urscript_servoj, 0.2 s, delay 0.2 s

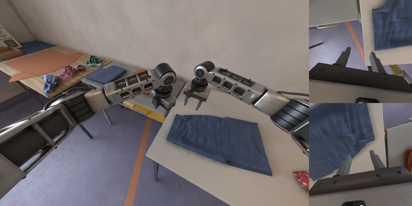R joints 65 34 -68 80 69 -93 -108, 515 -201 929, 0 0 -100, 52 85 0, 54. L joints 67 5 -73 81 59 -99 21, 457 -31 956, 9 1 -100, -74 -66 -8, 57. Torso joints 480. Base. Head 0 46. Camera 121 0 1354, 70 0 -72, 0 -100 0
servoj([1.1317, 0.6010, -1.1906, 1.3889, 1.1987, -1.6164, -1.8862]) # right
rq_move(129) # right
servoj([1.1626, 0.0861, -1.2692, 1.4217, 1.0309, -1.7320, 0.3716]) # left
rq_move(123) # left
set_torso([0.480])
set_base([0.000, 0.000, 0.0000])
set_head([0.0011, 0.8008])

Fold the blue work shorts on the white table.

servoj([1.1209, 0.5302, -1.2184, 1.3281, 1.1740, -1.5809, -1.9570]) # right
rq_move(119) # right
servoj([1.0584, 0.0479, -1.2524, 1.4304, 0.9901, -1.7500, 0.6914]) # left
rq_move(116) # left
